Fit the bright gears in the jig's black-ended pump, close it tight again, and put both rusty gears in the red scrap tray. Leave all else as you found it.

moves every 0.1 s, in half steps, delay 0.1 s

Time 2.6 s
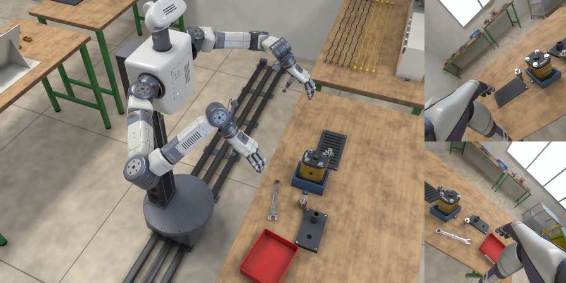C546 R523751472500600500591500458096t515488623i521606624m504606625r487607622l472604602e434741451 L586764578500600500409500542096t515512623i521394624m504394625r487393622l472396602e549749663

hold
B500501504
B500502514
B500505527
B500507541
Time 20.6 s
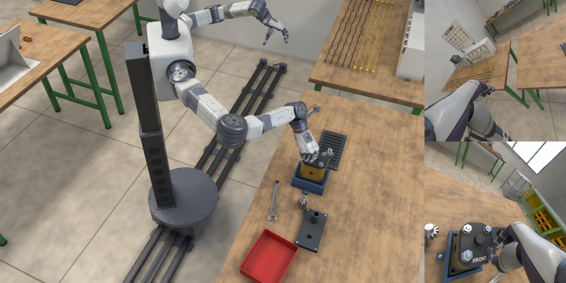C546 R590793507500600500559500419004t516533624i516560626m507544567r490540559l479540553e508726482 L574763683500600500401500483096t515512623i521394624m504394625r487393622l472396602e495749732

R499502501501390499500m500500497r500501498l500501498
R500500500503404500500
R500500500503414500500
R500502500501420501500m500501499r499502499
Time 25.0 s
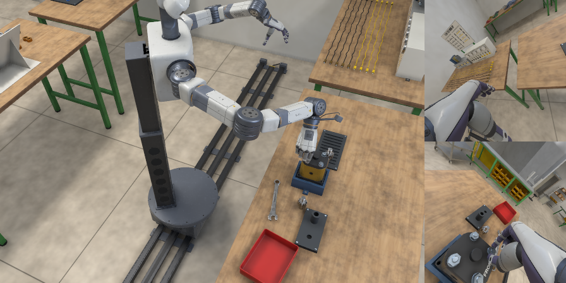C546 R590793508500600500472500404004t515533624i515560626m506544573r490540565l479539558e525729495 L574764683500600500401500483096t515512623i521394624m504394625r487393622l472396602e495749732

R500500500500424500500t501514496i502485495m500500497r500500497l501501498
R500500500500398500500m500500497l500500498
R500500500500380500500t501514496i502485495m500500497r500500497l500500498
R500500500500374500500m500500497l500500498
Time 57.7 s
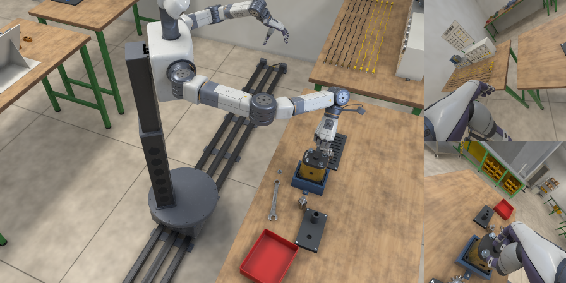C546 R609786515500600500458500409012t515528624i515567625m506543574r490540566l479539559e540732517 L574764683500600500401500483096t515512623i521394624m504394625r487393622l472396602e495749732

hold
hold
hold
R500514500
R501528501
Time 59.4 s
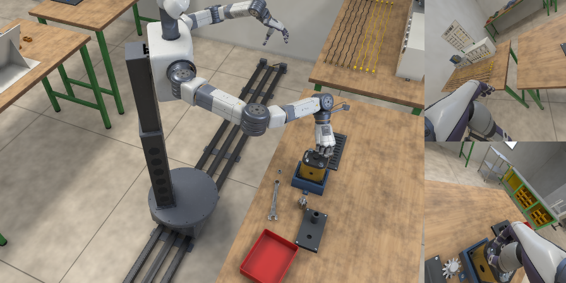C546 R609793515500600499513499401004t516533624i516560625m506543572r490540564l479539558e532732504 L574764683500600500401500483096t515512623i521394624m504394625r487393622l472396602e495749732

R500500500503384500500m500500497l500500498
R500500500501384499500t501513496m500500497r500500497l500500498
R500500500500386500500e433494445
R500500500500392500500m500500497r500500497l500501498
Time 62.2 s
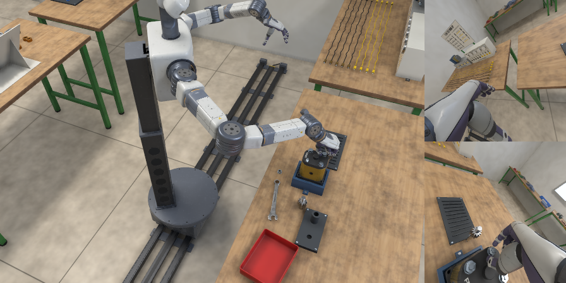C546 R609793515500600500599500510012t515528624i515566626m507544568r490540562l478540556e509734483 L574764683500600500401500483096t515512623i521394624m504394625r487393622l472396602e494749732

R501500501500594500500m500500502r500500502
R501500501500608500500m500500502r500500502
R501500501500620500500m500500502r500500502l500500501e566508551
R501500501499626501500m500500502
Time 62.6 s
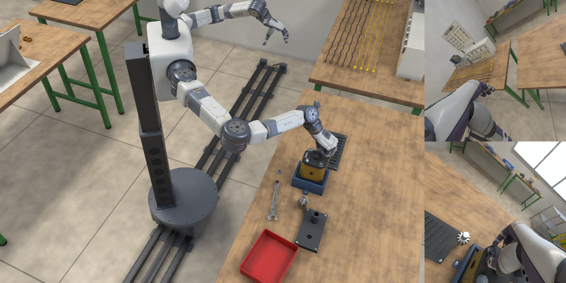C546 R609793515500600501585500447012t515528624i515566626m507544571r490540564l478540558e514735486 L574763683500600500401500483096t515512623i521394624m504394625r487393622l472396602e494749732

R501500501499630501500m500500502r500500501
R501502501499628501500i500498500m500500503l501499502e582512593
R499502501497616503500t499504500i500494500
R497500503498594504500
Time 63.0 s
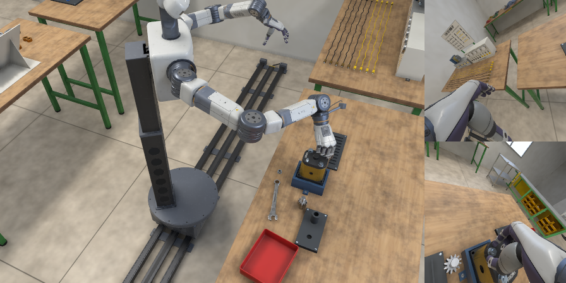C546 R609793515502600500514500401011t515528624i515565626m507543574r490540566l479539559e529737500 L574763683500600500401500483096t515512623i521394624m504394625r487393622l472396602e495749732

R497502503500566503500t500504500i501495500
R497502503501542501500t500504500i500499499
R499502501500520503500t500504500
R499500501500504503500t501502499i501493498m500500499
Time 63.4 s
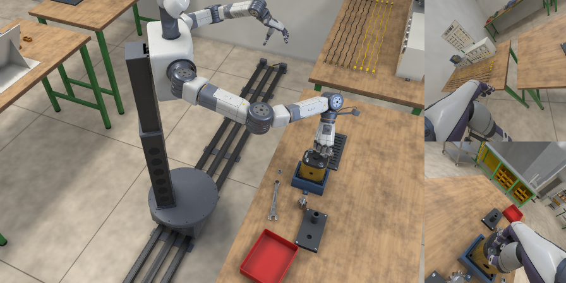C546 R609793515501600500473500404006t515532624i515562626m507544575r490540566l479539560e537739513 L574764683500600500401500483096t515512623i521394624m504394625r487393622l472396602e494748732

R500500500500480500500t501507498i502488497m500500497r500500498l500500498
R500500500500452500500t501512496i503483495r500500497e471490453
R499500499500420500500m500500497l501500497
R500500500500394500500t501512496m500500497r500500497
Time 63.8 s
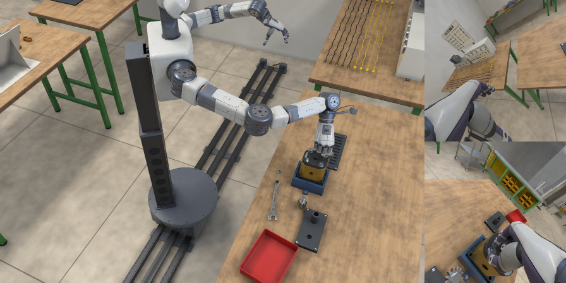C546 R609793515500600500492500400004t515533624i516560625m507544572r490540563l479539558e536739510 L574764683500600500401500483096t515512623i521394624m504394625r487393622l472396602e494749732

R500500500500378500500t501513496m500500497r500500497l501500497e427486409
R500500500501372501500i502486495m500500497r500500497
R500500500503374500500m500500497r500500497l500500498
R500500500503378500500m500500497r500500497l500500498
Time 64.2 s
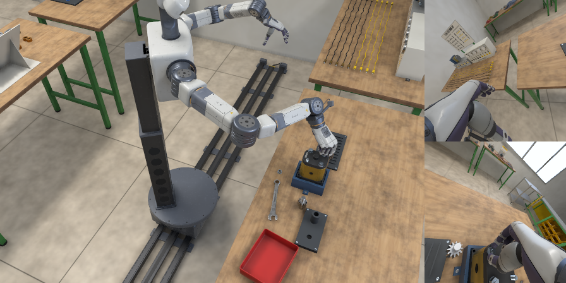C546 R609793515499600499569500427004t515533624i516560625m507544568r491540560l479539555e522736493 L574764683500600500401500483096t515512623i521394624m504394625r487393622l472396602e495749732

R500500500501388499500e441482454
R500500500501400499500m500500497r499501498l500501498
R500500500501412499500
R500500500503416500500
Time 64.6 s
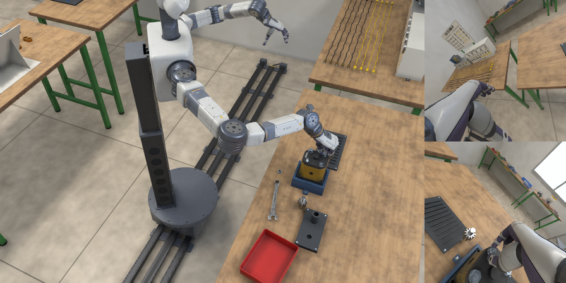C546 R609793515500600499600500493004t515533624i516560625m507544565r490540557l479540552e510733484 L574764683500600500401500483096t515512623i521394624m504394625r487393622l472396602e495749732

R501500499503418500500m500501498r500502499l500501499
R500500497501420499500
R501500499500418500500
R501500499500414500500
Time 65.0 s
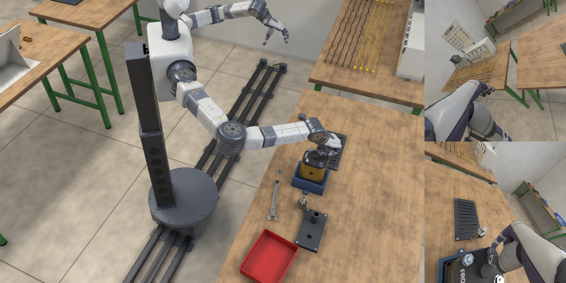C546 R609793515500600500589500546004t515533624i516560625m507545562r490542556l478541551e509735483 L574764683500600500401500483096t515512623i521394624m504394625r487393622l472396602e495749732

R501498499500410500500e553536543
R501500499500410500500
R500502500501414501500
R500500500499418501500
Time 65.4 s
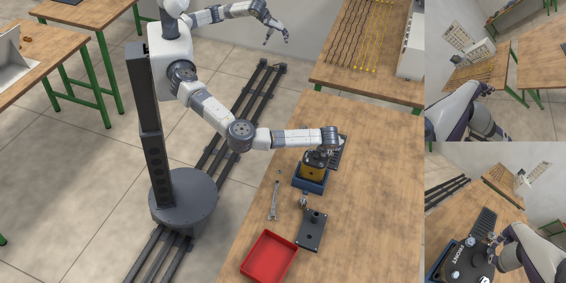C546 R609793515500600500547500588005t517533624i516559625m507545562r490542556l478541551e518740491 L574763683500600500401500483096t515512623i521394624m504394625r487393622l472396602e495749732

R500500500499430501500
R500500500499460501500
hold
hold
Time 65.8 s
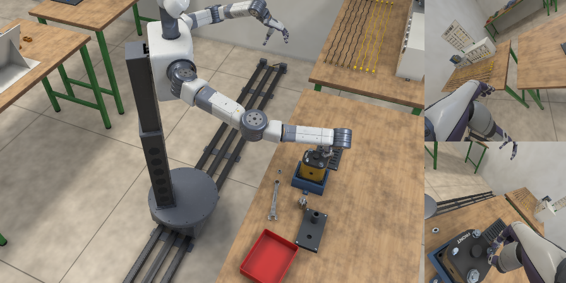C546 R609793515501600500510500599005t517532624i516559625m507545562r490542556l478541551e531741504 L574764683500600500401500483096t515512623i521394624m504394625r487393622l472396602e495749732

hold
R501500499499508501500t499511497i501489497
R501500499499520501500t500504499i501496499
R500500497500548500500t500499500i500501500
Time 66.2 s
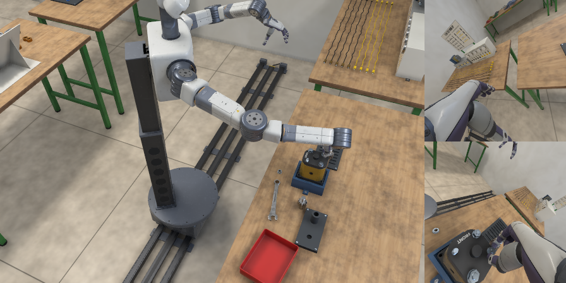C546 R609793515500600500513500599005t516532624i516559626m507545562r490542556l478541551e531740504 L574764683500600500401500483096t515512623i521394624m504394625r487393622l472396602e495749732

R500502497500574500500t500497500i500503500
R499500499501590499500t500496500i499505500
R497500500501596499500
R497500500501596499500t501499500
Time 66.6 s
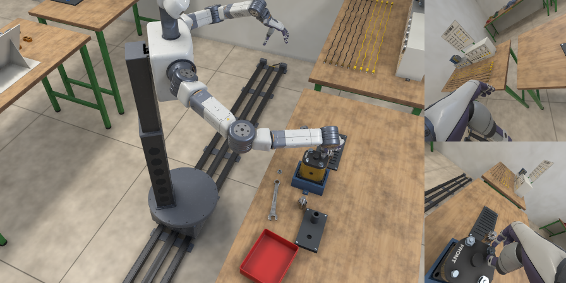C546 R609793515500600499559501581011t516529624i516564626m507545562r490542556l478541551e519742491 L574764683500600500401500483096t515512623i521394624m504394625r487393622l472396602e495749732

R499500501501592499500t500499500i500501500m500499504r500500503l500500502
R500500503501584499500t499500500m500498507r500499504l500499503e470476476
R500500503501582499500m500498505r500499503
R500500500500584500500m500499503r500500502
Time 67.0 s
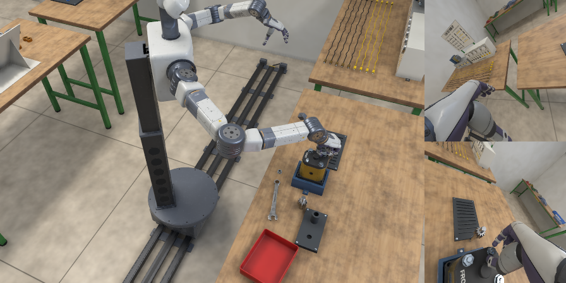C546 R609793515500600500595500532011t516528624i516566626m507543567r490542559l478541554e509738483 L574764683500600500401500483096t515512623i521394624m504394625r487393622l472396602e495749732

R500500500500584500500t500499500m500500502r500500502l500500502
R500500500500590500500m499501504
R501500501500602500500r500500502
R501500501500616500500m500500502r500500502l500500502
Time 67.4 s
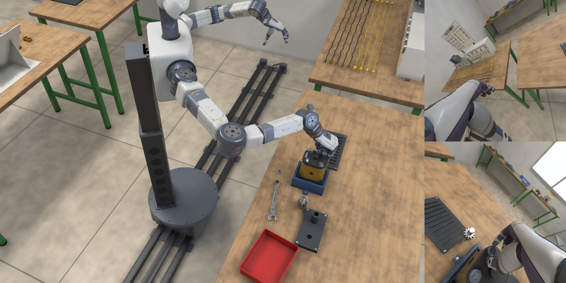C546 R609793515500600500597500474012t515528624i516566626m506543571r490541561l478540556e510737484 L574763683500600500401500483096t515512623i521394624m504394625r487393622l472396602e495749732

R501500501500624500500i499500500m500500502
R501500501499628501500r500500502
R501500501499630501500m500501502r500500502l501500501
R500500503499626501500t500505500i501493500r500499503l501499502
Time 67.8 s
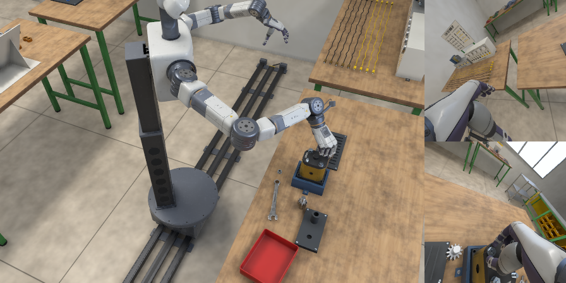C546 R609793515501600501545500411012t515527624i515566626m506543573r490541564l478540557e522741494 L574764683500600500401500483096t515512623i521394624m504394625r487393622l472396602e495749732

R499502501500606503500r500499502
R497502503498580504500e548500573
R497502503500554503500t500504500i500498499
R497500503500530503500t500504499i501493498m500500499r500500499
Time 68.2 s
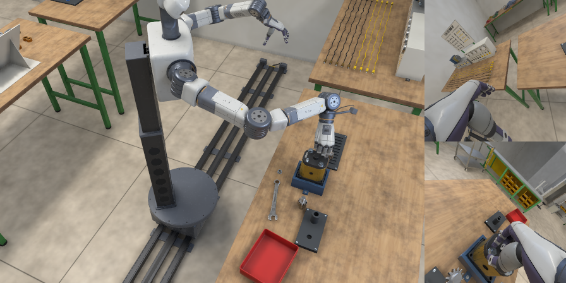C546 R609793515501600500480500402006t515531624i516561626m506544574r490540566l479539559e535743510 L574764683500600500401500483096t515512623i521394624m504394625r487393622l472396602e495749732

Rt501508497i502488496m500500497r500500497l500500498
R499500501501492501500t501513495i502483494
R499500501500464500500t501513496m500500497r500500497l501500497
R500500500500436500500m500500497r500500497
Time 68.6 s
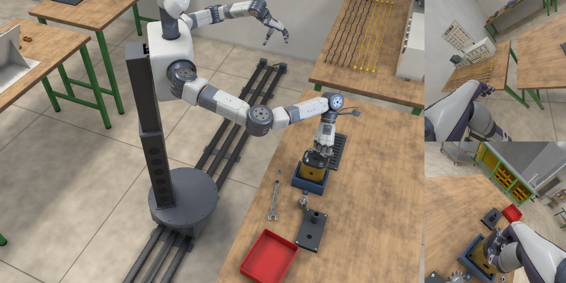C546 R609793515500600500476500403004t515533624i515560626m507544572r490540564l479539557e537743514 L574764683500600500401500483096t515512623i521394624m504394625r487393622l472396602e495749732

R500498500500406500500m500500497r500500497l501501498
R500498500500386500500m500500497r500500497l500501498e433484409
R500500500500374500500
R500500500503374500500m500500497r500500497l500500498
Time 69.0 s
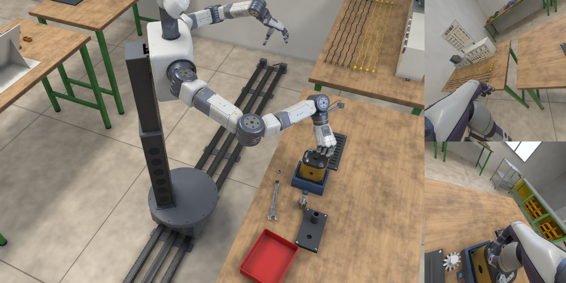C546 R609793515500600499541499409004t516533624i516559625m507544568r490540560l479540554e528742500 L574764683500600500401500483096t515512623i521394624m504394625r487393622l472396602e495749732

R500500500503372500500
R500500500501376499500m500500497r499501498l500501498
R499498499501390499500e446480460
R499498499501404499500m500501497r500501499l500501499
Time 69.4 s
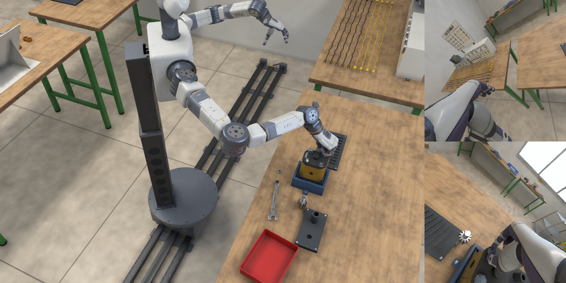C546 R609793515499600499596500471004t516533624i516559625m507544565r490541557l479541552e513739486 L574763683500600500401500483096t515512623i521394624m504394625r487393622l472396602e495749732

R500500500501412499500
R500500500501416499500r500501499l500501499
R500498497503418500500
R500500497501416501500
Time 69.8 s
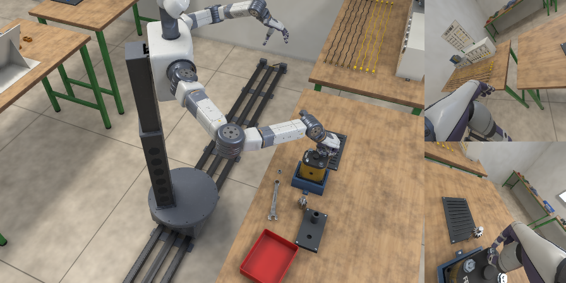C546 R609793515500600499595500530005t516533624i516559625m507545562r490542556l478542551e508738483 L574764683500600500401500483096t515512623i521394624m504394625r487393622l472396602e495749732

R501500499501412501500
R501500499500410500500
R501500499501408499500
R501500499501412501500
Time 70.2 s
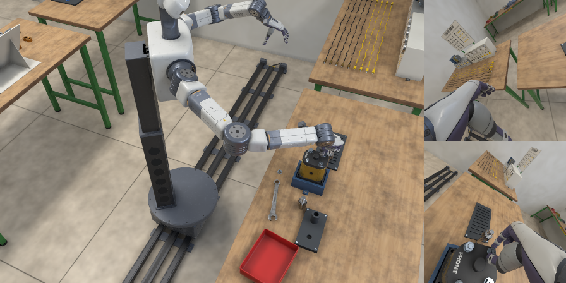C546 R609793515500600499567501574005t517533624i516559625m507545562r490542556l478542551e515741488 L574764683500600500401500483096t515512623i521394624m504394625r487393622l472396602e495749732

R501500499500414503500
R501500499500430503500t498508498i501491498r500501500
R500500500501468501500t499501500i500498500r500501500
R500500497499512501500t499498500i500502500r500499500
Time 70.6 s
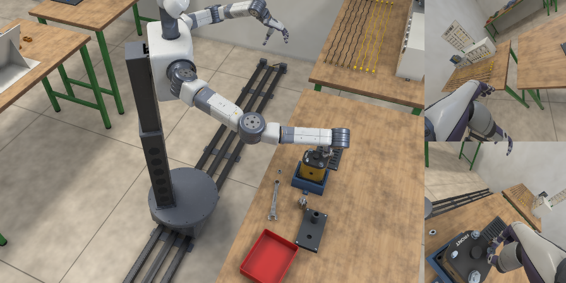C546 R609793515501600500517500598005t518533624i516560626m507545562r490542556l478542551e529742502 L574764683500600500401500483096t515512623i521394624m504394625r487393622l472396602e495749732

R500500497499554501500t499497500i500504500r500499500e445502437
R499500496500580500500t499496499i499504499
R496500498503594500500t500497500
R496498501503598500500t500499500i500503500m500500502r500499502l500499501
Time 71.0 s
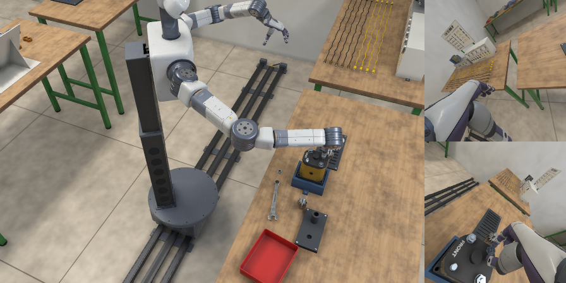C546 R610793515500600499550501587011t517528624i515564625m507545562r490542556l478542551e522742494 L574764683500600500401500483096t515512623i521394624m504394625r487393622l472396602e495749732

R500498503501594499500i500502500
R500500503500590500500t499501500l500499501
R501500501500584500500t499500500m500500502r500500503l500500503e474480481
R500500500501584499500t499500500m500498505r500500504l500500503
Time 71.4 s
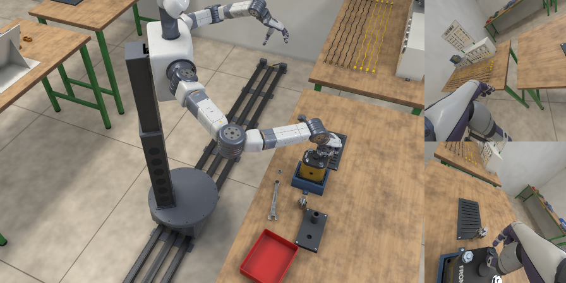C546 R609793515499600499588501547013t517528624i515566625m507545564r490541558l478541552e510739484 L574764683500600500401500483096t515512623i521394624m504394625r487393622l472396602e495749732

R500500500501584499500t499500500m500499504r500499503l500500503
R500500500500586500500m500498505r500499503l501497504
R501500501500592500500m500498504r500499503l501498504
R501502501500606500500m499499504r500501503
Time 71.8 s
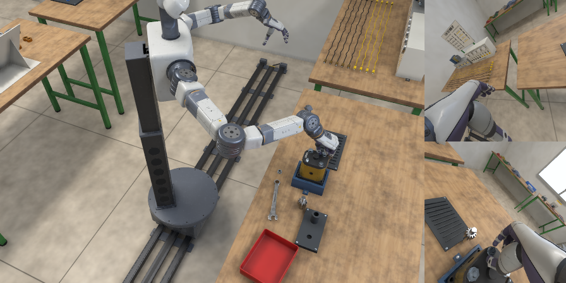C546 R609792515500600500599500485012t516528624i515567625m507543570r490540563l478539557e509738483 L574763683500600500401500483096t515512623i521394624m504394625r487393622l472396602e495749732

R501502501500618500500r500500502
R501500501499626501500r500500502l500500501
R500500500499630501500m500501501r500500501e587516583
R500500500499630501500m500501501
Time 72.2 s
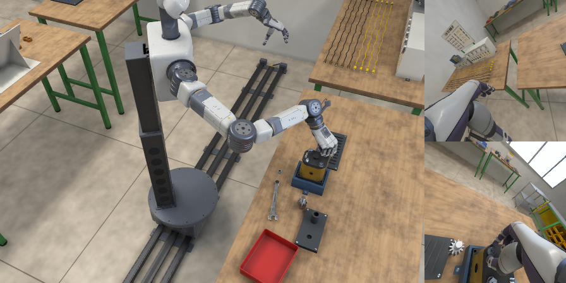C546 R609793515501600501558500419011t516528624i515567625m506542573r490540566l478539559e519741491 L574763683500600500401500483096t515512623i521394624m504394625r487393622l472396602e495749732

R499500501499620501500t499504500i500495500m500501502
R498500504498600504500m500501501
R497502503500572503500t499504500i500495500
R497502503500546503500t500504500i500495500
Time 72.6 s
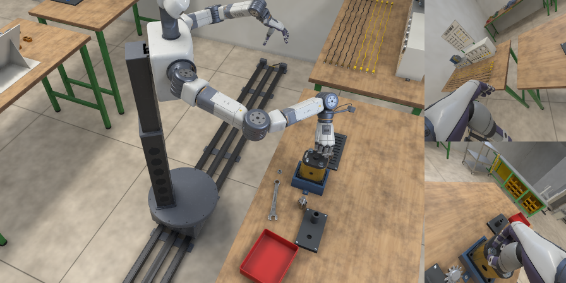C546 R609792515501600500487500401007t515531624i515563626m506543574r490540566l478539560e534744508 L574764683500600500401500483096t515512623i521394624m504394625r487393622l472396602e495749732

R497502500500524503500t501500500i500498500
Rt501505498i501493498m500500499r500501499l501500499
R500500500500486500500t501511496i502488495m500500497r500500497l501500497
R500500500500456500500t501514496i502487495e479492459
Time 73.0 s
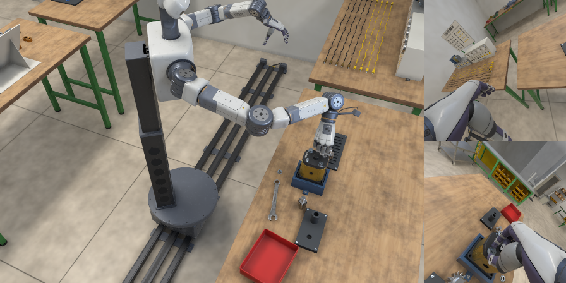C546 R609793515500600500472500404005t515532624i515561626m506544574r490540566l479539559e537744515 L574764683500600500401500483096t515512623i521394624m504394625r487393622l472396602e495749732

R500500500500426500500t501512496m500500497r500500497l501500497
R500498500500398500500t501513496m500500497r500500497
R499500499503382500500i502487496m500500497l500500498
R500498497501374501500m500500497r499500497l500500498e419482409
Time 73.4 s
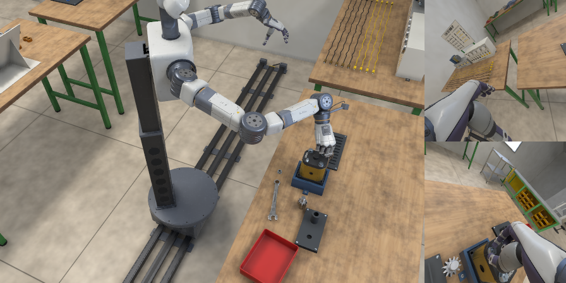C546 R609793515500600499527499404004t515534624i516560625m506544570r491540561l480539555e530743503 L574764683500600500401500483096t515512623i521394624m504394625r487393622l472396602e495749732

R501500499500374500500
R500500500501374499500m500500497r500501497l500501498
R500498500501380499500e436478448
R501500499501394499500m500500497r500501498l500501498
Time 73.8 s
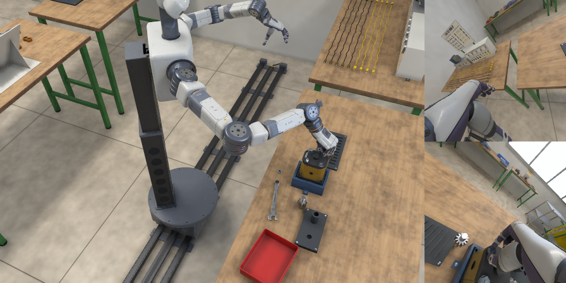C546 R609793515499600499591500458004t516534624i516560625m506544566r490540558l479540553e515740488 L574764683500600500401500483096t515512623i521394624m504394625r487393622l472396602e495749732

R501500499503406500500
R501500499503412500500
R501500499503416500500t500512496m500501498r500501499l500501499
R501500499501420499500
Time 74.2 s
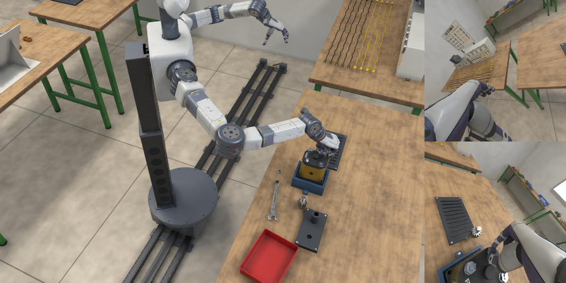C546 R609793515499600499598501522004t516533624i516560625m506544564r490541557l479541551e508738483 L574764683500600500401500483096t515512623i521394624m504394625r487393622l472396602e495749732

R501500499501416499500
R503500500500410500500r499502500
R503498500501408501500
R503500500501410501500
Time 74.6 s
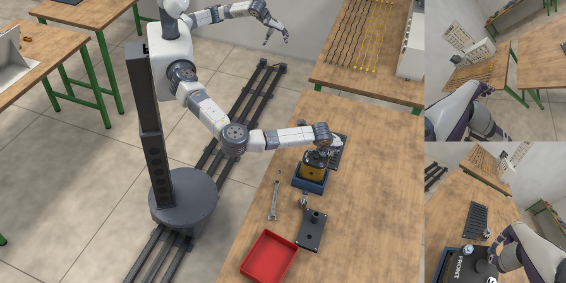C546 R609793515500600499569500572004t516533624i516560625m507545562r490543556l478541551e513740486 L574763683500600500401500483096t515512623i521394624m504394625r487393622l472396602e495749732

R503500500500412500500
R503500500500414500500
R501500501499436501500
R501500501500466503500
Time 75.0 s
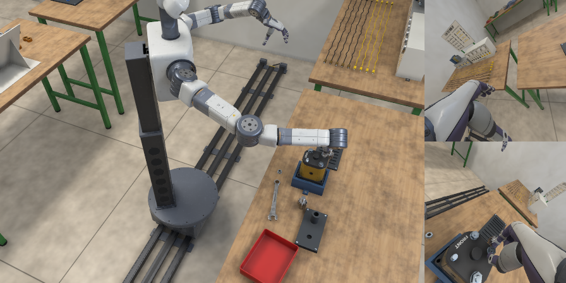C546 R609793515501600500525500597004t517533624i516560625m507545562r490543556l478541551e527742499 L574763683500600500401500483096t515512623i521394624m504394625r487393622l472396602e495749732

hold
R500500500
Rt497513496
hold
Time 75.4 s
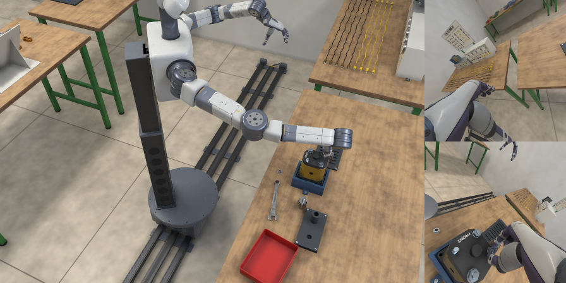C546 R609792515500600501510499600004t517533624i516560625m507545562r490543556l478541551e532741506 L574763683500600500401500483096t515512623i521394624m504394625r487393622l472396602e495749732

R500500500499502501500t499509497i502491497
R500500500499510501500t500503499i500497499
R501500499500522500500t501499500i500501500
R501500499500550500500t501497500i499503500e445504437
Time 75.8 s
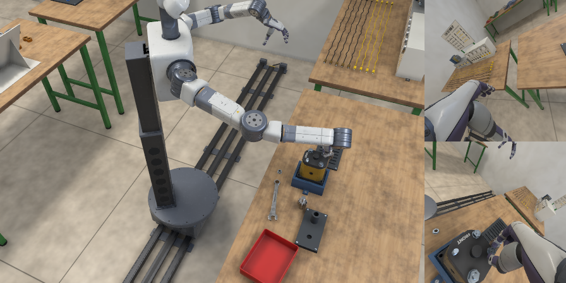C546 R609792515500600500514500599006t516532624i516560625m507545562r490543556l478541551e531741505 L574764683500600500401500483096t515512623i521394624m504394625r487393622l472396602e495749732

R500500497500576500500t501497500i500504500
R497500500500592500500t500498500
R497500500501598499500i500502500m500500501
R499498501500596497500t499499500m500500502r500500503l501498503
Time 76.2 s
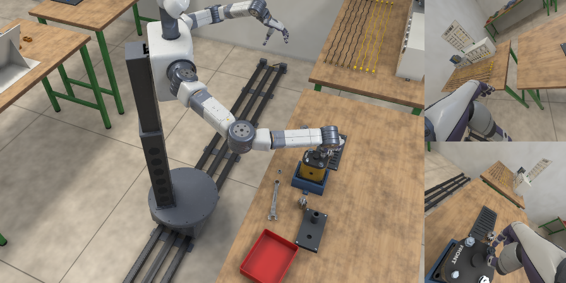C546 R609792515499600499561501579011t517529624i516564625m507545562r490543556l478541551e519742491 L574764683500600500401500483096t515512623i521394624m504394625r487393622l472396602e495749732

R499500501500590497500i500501500m500499507r500498506l501498505
R500500503501586499500t499499500m500499505r501496505l500499504
R500500500501586499500m500499507r500498505l500500502
R500500500500586500500m500500505r500499503l500500502
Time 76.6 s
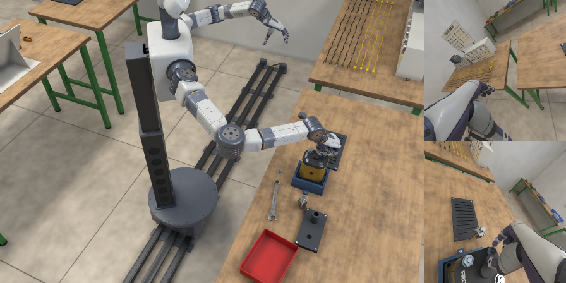C546 R609792515500600500596500530012t516528624i516566625m507544568r490540562l478540555e509739483 L574764683500600500401500483096t515512623i521394624m504394625r487393622l472396602e495749732

R500500500500588500500m500500505
R501500501500596500500r500500502l500500502
R501500501500610500500
R501500501500618500500l500500502e564510549
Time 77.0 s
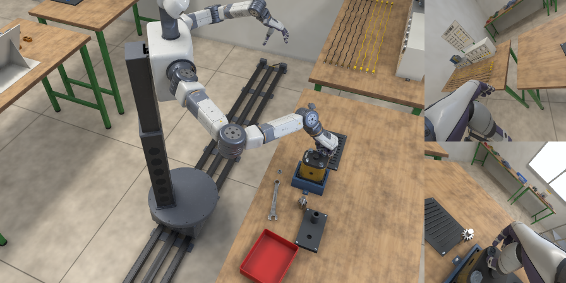C546 R609792515500600500597500477012t516528624i516566625m507543574r490540565l478539557e510739484 L574763683500600500401500483096t515512623i521394624m504394625r487393622l472396602e495749732

R500502500499626501500
R500500500499628501500l501500501
R500502500499630501500
R500500503500620503500t499504500i500495500e577512595
